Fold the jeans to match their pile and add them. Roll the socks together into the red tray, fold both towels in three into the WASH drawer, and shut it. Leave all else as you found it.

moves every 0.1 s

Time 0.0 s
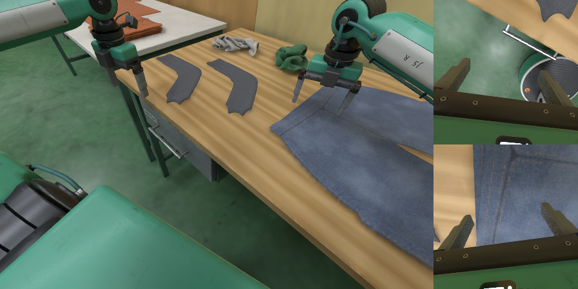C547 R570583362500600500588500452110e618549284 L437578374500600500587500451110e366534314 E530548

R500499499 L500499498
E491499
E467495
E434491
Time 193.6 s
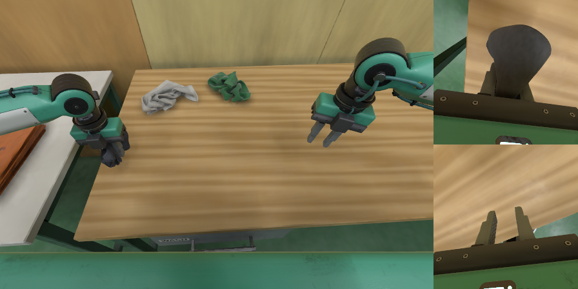C552 R567600330491600500595508470030e653549284 L427617332501600500599499513024e350558279 E500552

R511496499 L532461500500503500500e516484528
R516494499 L541468500500503500500e522486536
R519493499 L545474500500503500500e526489539
R521492500 L548479501500503500500e530490541
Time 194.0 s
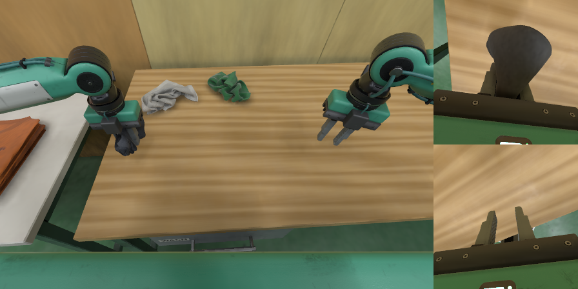C552 R573598330491600500595508470030e655549278 L442605332500600500600500509024e358552292 E500552

R521492500 L548483500500503500500e535490541
R521493500 L549488500500503500500e538492540
R521493500 L550490500500503500500e539494538
R522494499 L551494499500504499500e543496536
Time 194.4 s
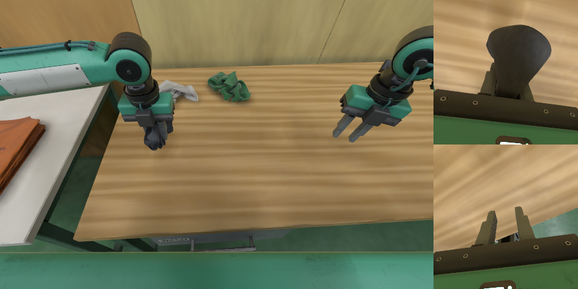C552 R583595331491600500595508470030e658550271 L465599333500600500600500504024e373548309 E500552

R522494499 L552495499500504499500e546495534
R521494499 L551496500500504500500e546496531
R520494500 L550497500501504500500e546495527
R521495500 L550497499501504499500
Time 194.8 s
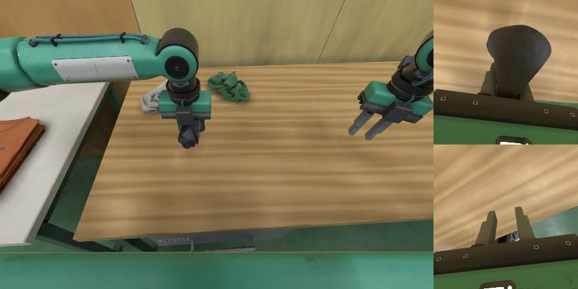C552 R592593331491600500595508470030e660550265 L487598333500600500600500498024e392546322 E500552

R521495500 L551497499500504499500
R521495499 L550497499500504499500
R521495499 L550498499500504500500
R520495500 L549498499501503500500
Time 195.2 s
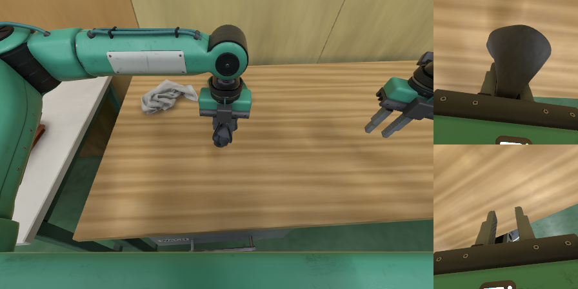C552 R600591331491600500595508470030e662552259 L506597333500600499600500493024e413545331 E500552

R520496500 L549498499501503499500e550495509
R519497499 L546498499500504499500
R518497499 L541498499500504499500
R514497500 L533499498
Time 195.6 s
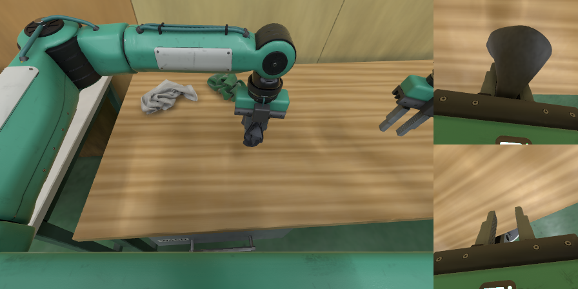C552 R610590332491600500595509470030e662553254 L527597333500600499599500488024e432543334 E500552

R509497500 L524499499501502500500
R504498499 L512499499
L503499499
hold
